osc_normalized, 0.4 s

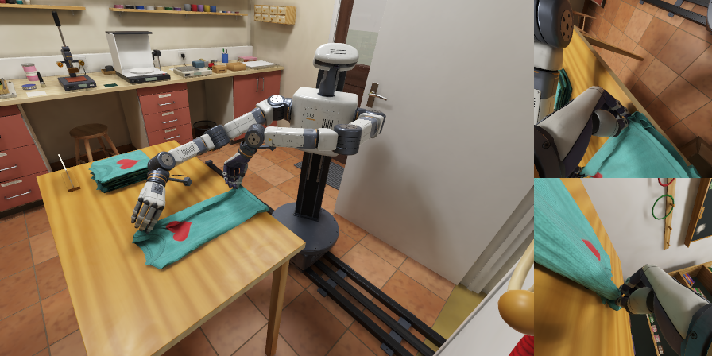R 833 -405 42, 64 -14 -76, 60 71 37, 0, tips 15 41 125, 21 55 127, 3 49 126, -12 47 121, -27 49 110. L 515 -244 35, 50 8 -86, 47 81 35, 0, tips 15 -44 123, 23 -55 127, 5 -43 124, -12 -47 122, -28 -49 110. Base. Camera 1275 103 625, -80 -24 -55, -31 95 5

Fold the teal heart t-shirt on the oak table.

[-0.037, -0.090, -0.089, 0.040, -0.008, 0.002, 1.00, 0.000, 0.000, 0.000, 0.000, 0.000, 0.000, 0.000, 0.000, 0.000, 0.000, 0.000, 0.000, 0.000, 0.000, 0.000, -0.024, -0.068, -0.063, 0.016, 0.003, -0.001, 0.99, 0.000, 0.000, 0.000, 0.000, 0.000, 0.000, 0.000, 0.000, 0.000, 0.000, 0.000, 0.000, 0.000, 0.000, 0.000, 0.000, 0.000, 0.000]
